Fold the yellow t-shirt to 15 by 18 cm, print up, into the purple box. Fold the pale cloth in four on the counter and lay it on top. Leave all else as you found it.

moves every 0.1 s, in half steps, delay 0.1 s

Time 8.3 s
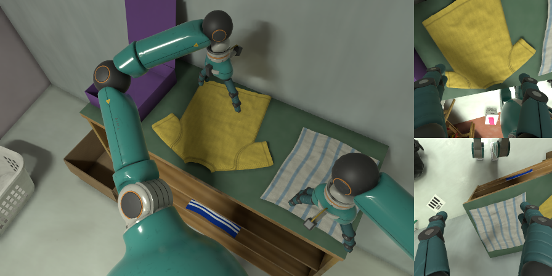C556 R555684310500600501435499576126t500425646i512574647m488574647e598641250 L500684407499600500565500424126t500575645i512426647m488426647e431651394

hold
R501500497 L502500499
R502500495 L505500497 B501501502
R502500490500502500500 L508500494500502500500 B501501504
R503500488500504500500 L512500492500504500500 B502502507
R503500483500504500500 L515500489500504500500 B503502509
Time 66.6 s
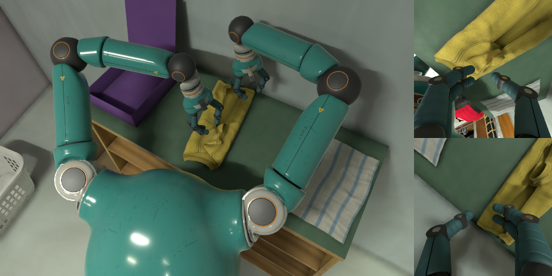C556 R526701423514599496404513477033t500474645i512525647m488525647e569643372 L491706394524597492583484554028t500523646i512478646m488478647e404644410

R531498459502472516500 L529502491499470513500
R532500455503470514500t500499500i500501500m500501500 L529504491499468511500
R533500451505468511500 L531508490500468510500e550494494
R532502447505468513500 L531512490500468510500e551506500
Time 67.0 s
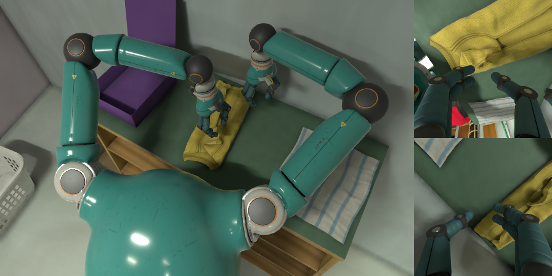C556 R533701413503600500411503455034t500474645i512525647m488525647e585647358 L498706393515599494568494573028t500523646i512478646m488478647e418639407

R530502445505468513500 L529516491499468511500
R527504444505468511500 L525518492499468511500
R522504447505468511500 L521516493500470508500
R519504450503470512500 L515518494500472508500
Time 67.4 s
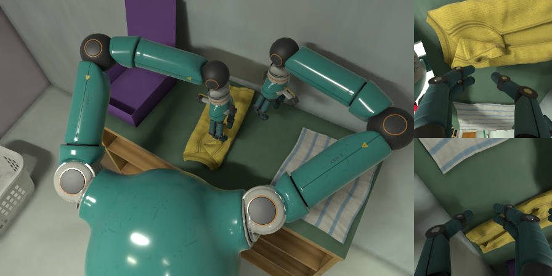C556 R539701402493600504424498435035t500473645i512526647m488526647e595652343 L504710391508600497549499587028t500523646i512478646m488478647e428639405

R514504455502474510500 L510518498500480506500
R508504459503476505500 L506518499501488504500
R500504459502480501500 L502518500
R494504458502482500500 L502518500
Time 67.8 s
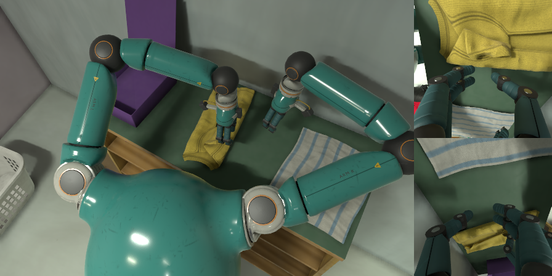C556 R542702393487599505437496423035t500473645i512526647m488526647e598656335 L506713390504600498538500593028t500523646i512478646m488478647e432639404

R490506461501482498500 L500520500
R489506464500484500500 L500520500
R487504466500486500500 L500518500
R488504470502488500500 L500518500
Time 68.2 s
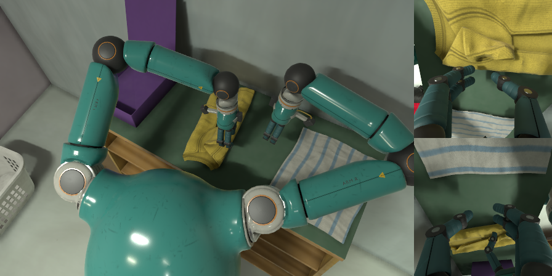C556 R540703385487599505447497415035t500473645i512526647m488526647e600657330 L506717390504600498537500593028t500523646i512478646m488478647e433641405

R489504474502490500500 L500516500
R490504478500492500500 L500512500
R493502487500494500500 L502506500
hold
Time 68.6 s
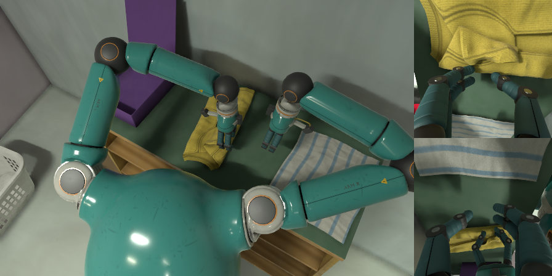C556 R537704379487599505454499411035t500473645i512526647m488526647e601658327 L506720390504600498537500593028t500523646i512478646m488478647e433642405

L500500500
hold
hold
L496498501
L491498504
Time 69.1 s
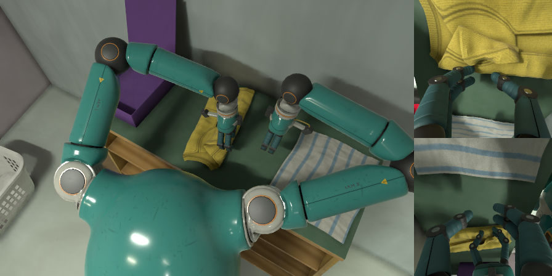C556 R537704378487599505455499411035t500473645i512526647m488526647e601658327 L506721390504600498537500593028t500523646i512478646m488478647e433642406

L487498505
L485498506
L483498506
L479498507
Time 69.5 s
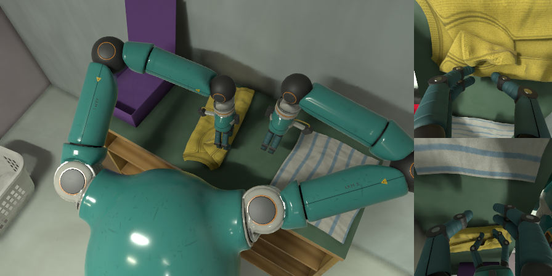C556 R537704378487599505455499411035t500473645i512526647m488526647e601658327 L503720391505600498537500593028t500523646i512478646m488478647e430642406

L477498508
L477496508
L476496510
L474498511
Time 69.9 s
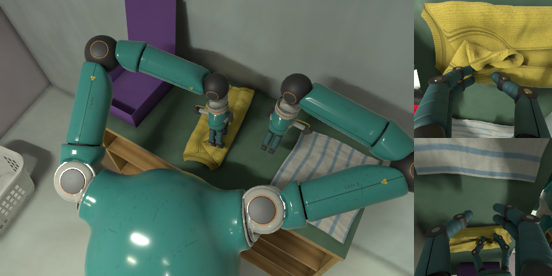C556 R537704378487599505455499411035t500473645i512526647m488526647e601658327 L498720393505600498537500593028t500523646i512478646m488478647e425642407

L474498511
L473498509
L472498511
L472498511
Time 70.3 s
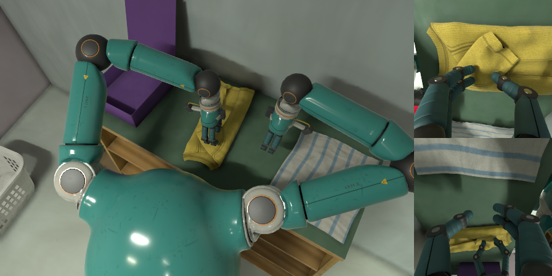C556 R537704378487599505455499411035t500473645i512526647m488526647e601658327 L493719395505600498537500593028t500523646i512478646m488478647e420641408

L474498511
L473498509e471496499
L475500508500500498500e470494497
L475498508e471498499
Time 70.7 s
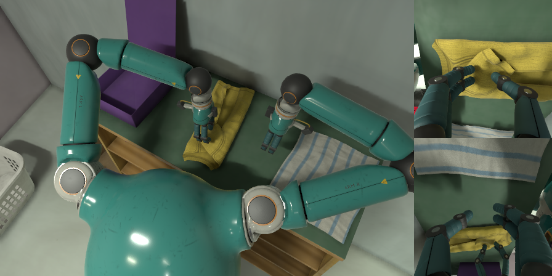C556 R537704378487599505455499411035t500473645i512526647m488526647e601658327 L488719397505600498537500593028t500523646i512478646m488478647e414641408

L477498508
L480500509
L481500507
L483500506500500498500
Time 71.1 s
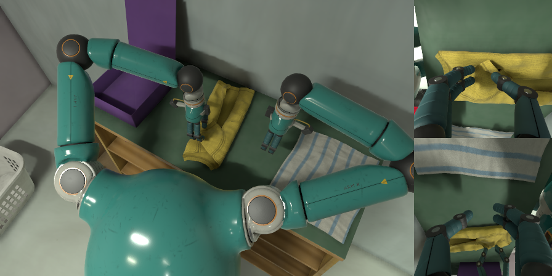C556 R537704378487599505455499411035t500473645i512526647m488526647e601658327 L482719399506600498537500593028t500523646i512478646m488478647e407641408

L487500505
L489500505
hold
hold
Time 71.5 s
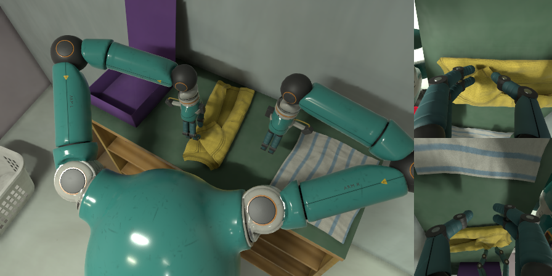C556 R537704378487599505455499411035t500473645i512526647m488526647e601658327 L480719400507600498537500593028t500523646i512478646m488478647e404642409

hold
R500500502
R501500506 L500500502500498500500 B499501498
R502500510500498500500 L499500504 B498503495
R501500512500496500500 L500500506500496500500 B496505492
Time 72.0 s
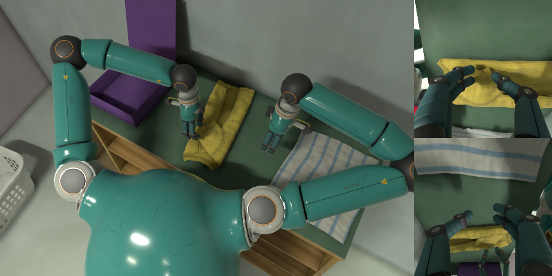C556 R537704379487599505455499411035t500473645i512526647m488526647e600658327 L479719400507600498537500593028t500523646i512478646m488478647e404642409

R502500516500496500500 L498500509500496500500 B495507489
R503500520500494500500 L501500510500494500500 B495508487
R504500524500494500500 L501498512500494500500 B494509485
R506500527500494500500 L500500515500494500500 B493510483
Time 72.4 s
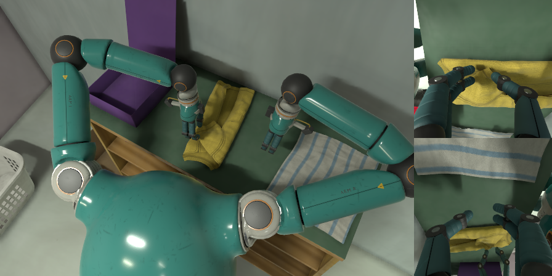C556 R537704379487599505455499411035t500473645i512526647m488526647e597658323 L479719400507600498537500593028t500523646i512478646m488478647e404642409

R505500530500492500500 L498500515500492500500 B492511481
R506500532500492500500 L499500517500492500500 B492512480
R505500536500492500500 L502500518500492500500 B491513479
R507500538500492500500 L500500519500492500500 B491513479
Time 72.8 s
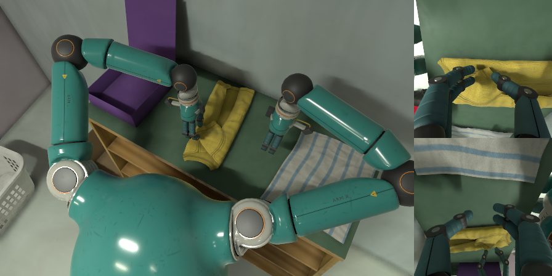C556 R537704378487599505455498411035t500473645i512526647m488526647e591657318 L480719400506600497537500593028t500523646i512478646m488478647e404643411

R507500536502490499500 L500500517500490500500 B491513478
R506500534502490499500 L500500517500490500500 B491514478
R508500536500492500500 L501500519500492500500 B491514478
R506500534500492500500e492492527 L499500518500492500500 B491513479
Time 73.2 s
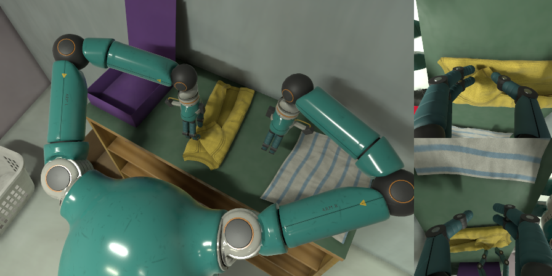C556 R537704378487599505455498410035t500473645i512526647m488526647e586657314 L480719399506600497537500593028t500523646i512478646m488478647e404643412

R505500533500492500500e491490526 L501500517500492500500 B491512480
R507500530502492499500 L502500514500492500500 B492511481
R507500528502494499500 L500500513500494500500 B493510482
R504500527500494500500 L500500513500494500500 B494509484
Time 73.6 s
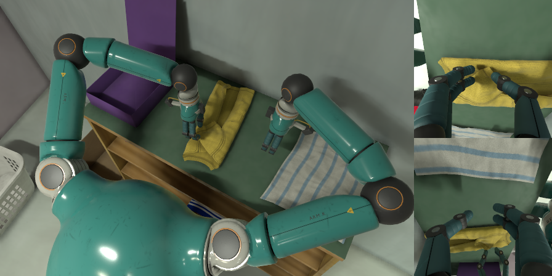C556 R537704378487599505455499411035t500473645i512526647m488526647e578655308 L480719399506600497537500593028t500523646i512478646m488478647e405644413

R505500522 L502500513500494500500 B494508486
R505500518500496500500 L502500508 B495507489
R502500512 L501500506500496500500 B496506492
R501500511500498500500 B497504494
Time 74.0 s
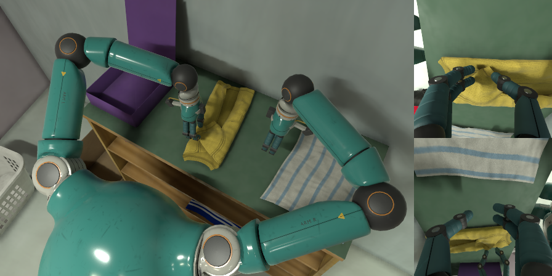C556 R538704378487599505455498411035t500473645i512526647m488526647e575655307 L480719399506600497537500593028t500523646i512478646m488478647e405644414

L500500504
hold
hold
hold
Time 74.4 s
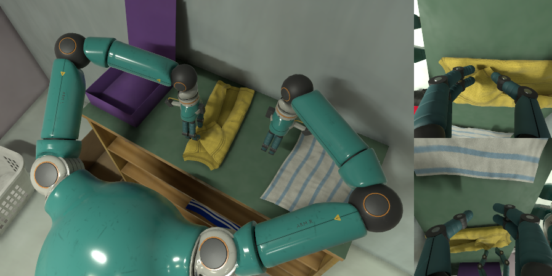C556 R537704378487599505455498411035t500473645i512526647m488526647e573655306 L480719399506600497537500593028t500523646i512478646m488478647e405644414

hold
R487500498 L497496499m500499500
R476502498502498499500i500501500m500501500 L495494498t500501500i500499500
R464502497502496499500 L491490496501500497500
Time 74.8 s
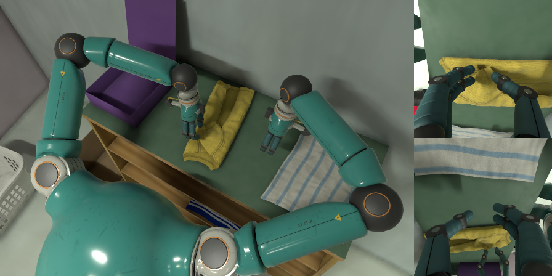C556 R535704378487599505455499411035t500473645i512526647m488526647e573655307 L479718399506600497537500593029t500523646i512478646m488477647e404644414

R460502497502494499500 L490488494t500503500i500498500m500498500
R451504495502494499500 L490488494503500496500t500502500i500498500
R449506494504494500500t500499500 L489488492t500503500i500497500m500497500
R446506493504494500500 L486488492501500497500
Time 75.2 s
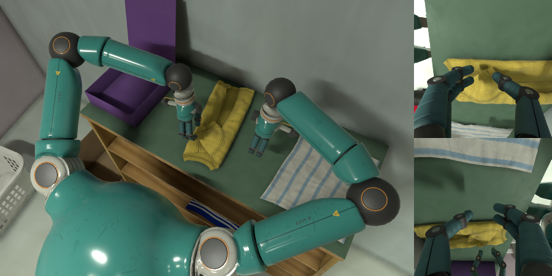C556 R525705377488599507459501409036t500473645i512526647m488526647e572654310 L477715398509600498537498593033t500526646i512475647m488476647e401642413

R444508494503494498500 L485490490501500497500t500502500i500498500m500497500
R444510494503494498500e488486523 L486494487503500496500
R445510492503496498500t500499500i500501500m500501500e487484521 L484496484503500496500i500499500m500499500
R442512491e485486527 L486498476
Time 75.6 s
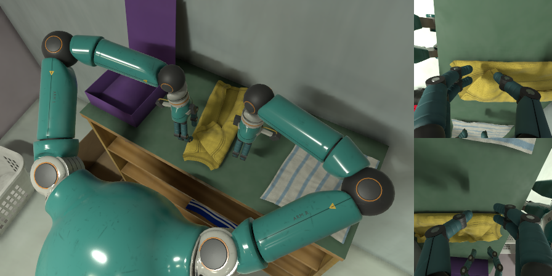C556 R513707375489599509462504407037t500472645i512527647m488527647e570651315 L474714395511599500537496593037t500528646i512474647m488473647e397641413

R440514490503500498500 L487500468503500498500t500501500i500499500
R443516488503500496500 L488502463e500500500
R446516489503500496500m500501500 L491502459503500498500e505506504
R452516492 L492504461e510502501
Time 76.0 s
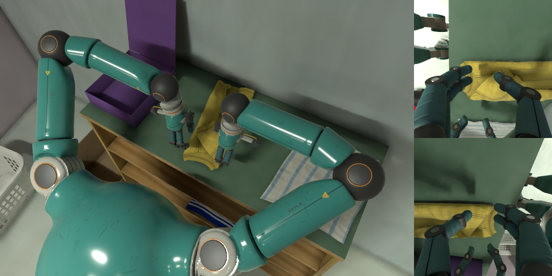C556 R502710373491599510463506407039t500472645i512527647m488527647e567649320 L472714389512599502537494593038t500528646i512473647m488473647e396640412

R461516492502500499500 L494504464502500499500i500499500m500499500e512502500
R473516492503500496500 L496504472502500499500e510504501
R480518493 L496506481e506500499
R486516496 L496508489e505498497
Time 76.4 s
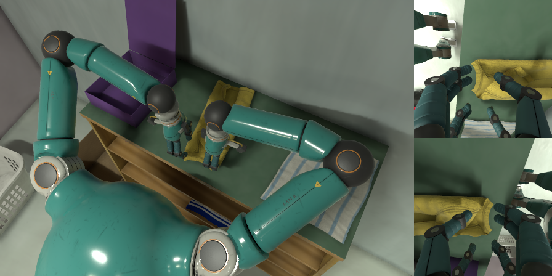C556 R494714371494599512463509408039t500472645i512527647m488528647e562647327 L470715382513599504537492593039t500529646i512472647m488472647e398641412

R492514498 L498512492e505502502
R495514498 L499512494
R496514497 L498514497
R499510498 L499512498
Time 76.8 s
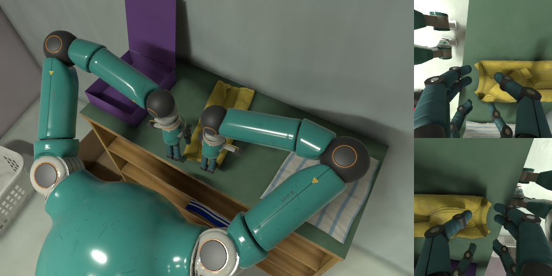C556 R493717371494599512463509408039t500472645i512527647m488528647e562648329 L470717380513599504537492593039t500529646i512472647m488472647e399641413

R500506500 L499510498
R500504500
hold
hold
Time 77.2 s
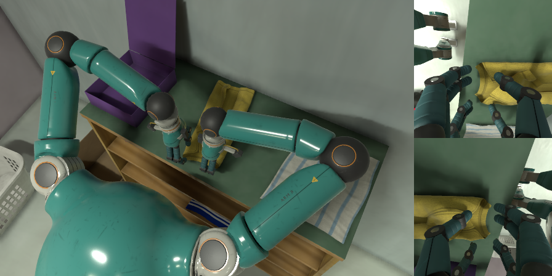C556 R493718371494599512463509408039t500472645i512527647m488528647e562648329 L470719380513599504537492593039t500529646i512472647m488472647e400642413

hold
R498504501 L501504502
R498510501 L501512502
R499516503 L501516502
R499518503 L501518502
R499518503498498501500 L503518501501502502500
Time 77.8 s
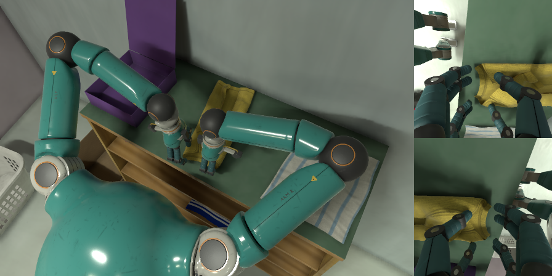C556 R493720371494599512463509408039t500472645i512527647m488528647e562650331 L470721380513599504537492593039t500529646i512472647m488472647e400643414

R499518503 L503518501
R501518502 L501518502500500500500
R500518500 L501518502
R498514501 L501514502
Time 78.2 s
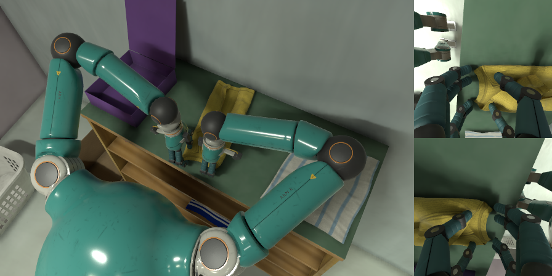C556 R492724372493599511464508407039t500472645i512527647m488528647e562651332 L470725380512599504538492592039t500529646i512472647m488472647e402644414

R499510503 L501510502
R499506503i500502501 L501508502
L502504503500500500500
R501504502i500503502
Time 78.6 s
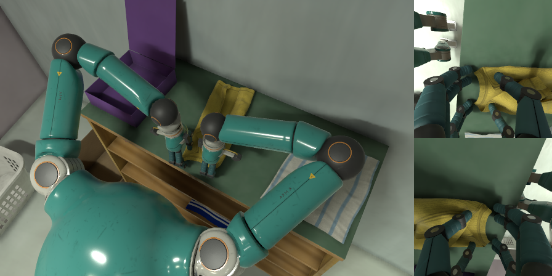C556 R492725371493599510464507407039t500471645i512526645m488528647e562652333 L470726380512599503537492592039t500529646i512473645m488472647e402645415

R501502502t500499500 Li500499502
Ri500503502
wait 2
Ri500504502 L501504502
hold
Li500498501
hold
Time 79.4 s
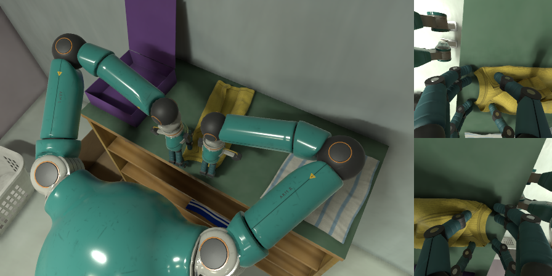C556 R492725372493599511464507407040t500471646i512527647m488528647e562652332 L470725380512599503538493592039t500529646i512472647m488472647e402645415

Ri500505502
hold
Ri500505501
hold
Rt500502499i500499500m500498499 Lt500497499i500502500m500502499
Rt500507498i500495499m500494498 Lt500493498i500505499m500505499
R501504502t500514496i500489497m500489497 Lt500486496i500511497m500511497
Rt500522492i500482495m500483495 Lt500478492i500518495m500517495
Rt500524490i500480493m500481494 Lt500478491i500518494m500518494
